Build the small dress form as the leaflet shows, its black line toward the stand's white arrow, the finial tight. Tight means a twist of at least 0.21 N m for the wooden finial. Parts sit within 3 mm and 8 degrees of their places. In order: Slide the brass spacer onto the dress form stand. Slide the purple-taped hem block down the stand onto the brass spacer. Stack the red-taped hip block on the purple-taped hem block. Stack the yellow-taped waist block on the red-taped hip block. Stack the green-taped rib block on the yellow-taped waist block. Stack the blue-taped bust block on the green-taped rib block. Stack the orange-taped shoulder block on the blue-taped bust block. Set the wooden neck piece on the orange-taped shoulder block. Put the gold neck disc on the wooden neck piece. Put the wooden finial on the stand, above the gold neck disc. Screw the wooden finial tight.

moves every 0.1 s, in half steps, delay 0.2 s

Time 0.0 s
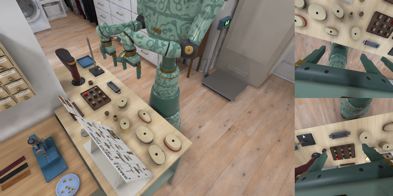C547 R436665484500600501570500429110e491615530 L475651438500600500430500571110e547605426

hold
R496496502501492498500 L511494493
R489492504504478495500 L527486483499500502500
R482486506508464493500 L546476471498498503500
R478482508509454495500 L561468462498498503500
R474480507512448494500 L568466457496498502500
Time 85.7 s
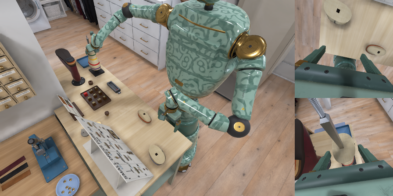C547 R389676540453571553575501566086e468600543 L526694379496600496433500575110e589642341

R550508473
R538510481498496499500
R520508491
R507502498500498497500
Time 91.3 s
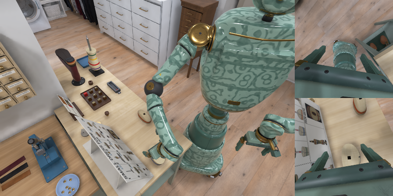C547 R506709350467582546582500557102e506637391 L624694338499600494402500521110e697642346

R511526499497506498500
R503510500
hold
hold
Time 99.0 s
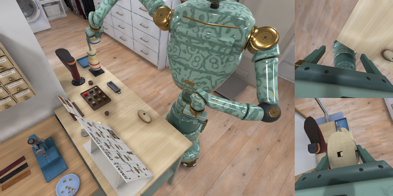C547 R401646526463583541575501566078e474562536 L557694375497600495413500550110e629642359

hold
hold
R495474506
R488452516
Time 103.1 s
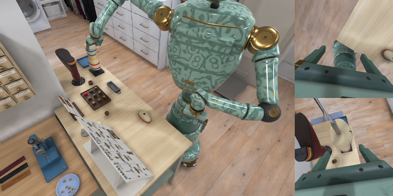C547 R398664530462583542575501566091e467573534 L557694375497600495413500550110e629642359

R568538418502500501500
R566538420502502501500
R566540420503502500500
R566540420503500500500
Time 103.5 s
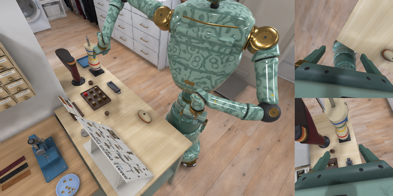C547 R413673511461581544576501565091e462577530 L557694375497600495413500550110e629642359

R568538418502500501500
R566538420503502502500
R568536421503502502500
R569536420
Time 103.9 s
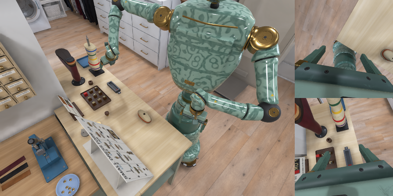C547 R427681494461580546577501564091e455589522 L557694375497600495413500550110e629642359

R568534418502502501500
R568534418503502502500
R568532418e488582422
R569530420503500502500
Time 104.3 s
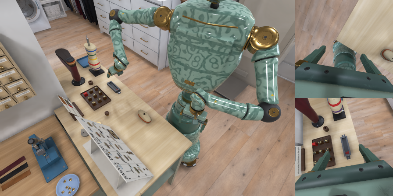C547 R442689476461579547577500563091e450607510 L557694375497600495413500550110e629642359

R568528418503500502500
R569528420503502502500
R569526420503502502500
R570526418
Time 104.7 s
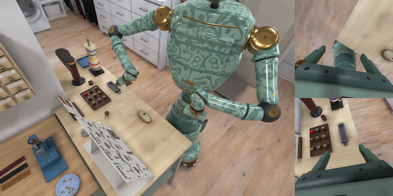C547 R455694461460577549578500563091e450619496 L557694375497600495413500550110e629642360

R572526419503500502500e524534386
R572526419e529522377
R570524418502502504500e536510375
R571524421503502502500
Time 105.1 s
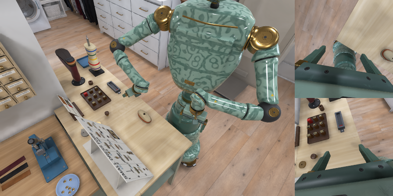C547 R470700444459575552578500563091e454629473 L557694375497600495413500550110e629642360

R571524421503500502500
R571530424503500502500
R567534425
R555538441502500501500
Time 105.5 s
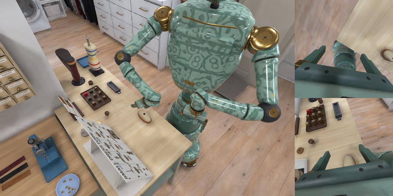C547 R486707424457572554579500562091e468634443 L557694375497600495413500550110e629642359

R535542466502500501500
R517536485e541532497
R504520498500500500500e518520507
hold
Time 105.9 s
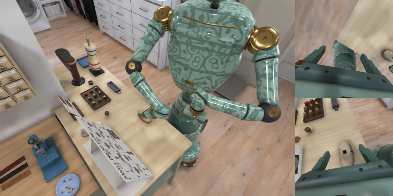C547 R495715415456570556579500561091e481641436 L557694375497600495413500550110e629642360

R499500502
hold
R495510506
R488532516
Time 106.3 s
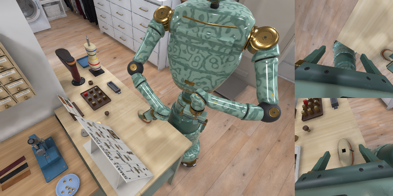C547 R495716416456570556579500561091e482642436 L557694375497600495413500550110e629642360

R487548520
R492552514
R498544506
R499530502
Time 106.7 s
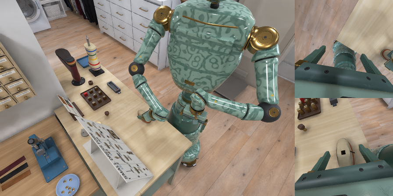C547 R492724419456570556579500561091e484647440 L557694375497600495413500550110e629642360

R500518500
hold
hold
hold
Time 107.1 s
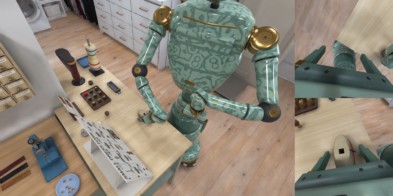C547 R492729419456570556579500562091e487649440 L557694375497600495413500550110e629642359

R500498500498500499460
R500498500498500499460
R500500500500500500460
R500500500500500500490
R500490500500500500490
